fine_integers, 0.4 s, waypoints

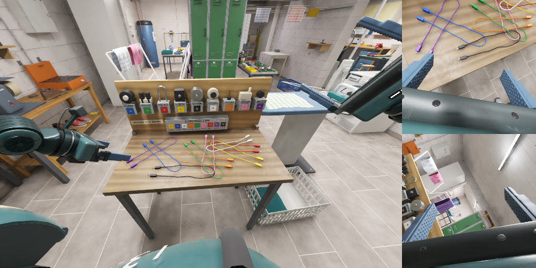R 454 -180 538, 52 79 32, -10 -32 94, 110. L 373 361 267, 61 -22 -76, -34 -94 1, 110. Base. Head 11 38. Camera 114 16 588, 77 15 -62, 19 -98 0
45413,-17958,53820,5445,15397,22059,11000,37276,36069,26663,27950,-4842,10252,11000,0,0,0,1910,6647

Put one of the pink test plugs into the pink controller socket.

47458,-28436,39863,19447,12888,19843,11000,37271,36142,26674,27957,-4847,10266,11000,0,0,0,1910,6647
